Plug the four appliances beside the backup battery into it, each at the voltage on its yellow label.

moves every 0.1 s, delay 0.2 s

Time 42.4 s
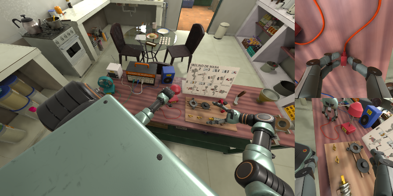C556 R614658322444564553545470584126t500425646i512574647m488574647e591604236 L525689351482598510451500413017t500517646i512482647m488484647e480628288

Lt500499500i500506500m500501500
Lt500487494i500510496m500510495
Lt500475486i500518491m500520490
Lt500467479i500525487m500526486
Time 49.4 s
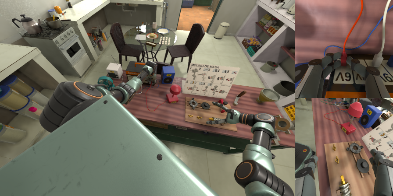C557 R614658322444564552545470584126t500425646i512574647m488574647e592604235 L511677410504598520402500521012t500515646i512486647m488486647e471610329

hold
hold
hold
hold
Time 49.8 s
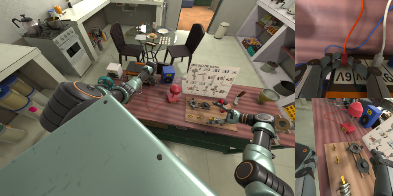C557 R614658322444564552545470584126t500425646i512574647m488574647e591604235 L512677410504598520402500521017t500517645i512483647m488484647e471610329

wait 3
L499491494t500508501i500492500m500491500
L497482487501500500500t500514501i500487500m500486500
L495474477503500500500i500488500
L493471469504500499500
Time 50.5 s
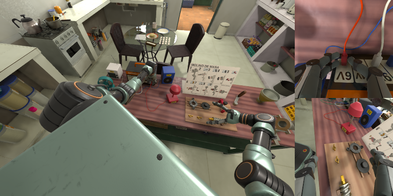C557 R614658322444564552545470584126t500425646i512574647m488574647e591604235 L511675409504598520402500521025t500521645i512479647m488479647e470610328

L493470464505500499500
L493473463506500499500
L494477465506500499500
L495481469505500500500
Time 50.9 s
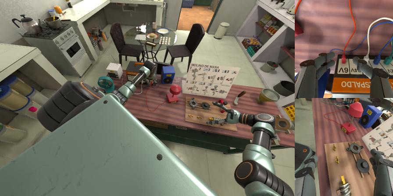C557 R614658322444564552545470584126t500425646i512574647m488574647e592604235 L509664397505596527402500521044t500531646i512470647m488470647e458617321

L496485477503500500500
L497489483502500500500
L498493490
hold
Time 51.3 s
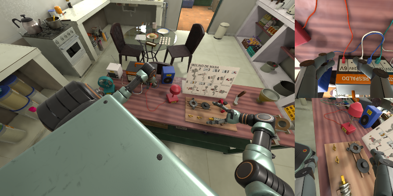C556 R614658322444564552545470584126t500425646i512574647m488574647e592604236 L507657386506594533402499521044t500531646i512470647m488470647e449621313

hold
hold
hold
hold
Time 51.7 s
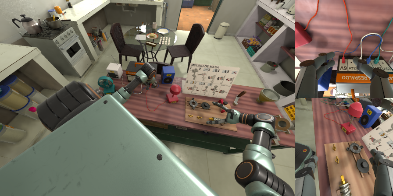C557 R614658322444564552545470584126t500425646i512574647m488574647e592604236 L507656385506594533402499521044t500531646i512470647m488470647e447621312

hold
hold
hold
hold
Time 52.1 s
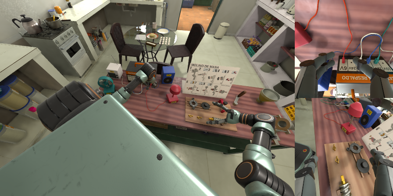C557 R614658322444564552545470584126t500425646i512574647m488574647e592604236 L507656385506594533402499521044t500531646i512470647m488470647e447621312

hold
hold
hold
hold
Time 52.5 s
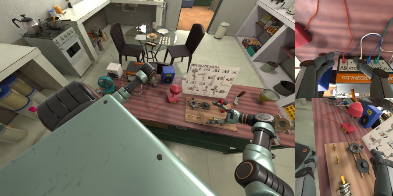C557 R614658322444564552545470584126t500425646i512574647m488574647e592604236 L507656385506594533402499521044t500531646i512470647m488470647e447621312

done
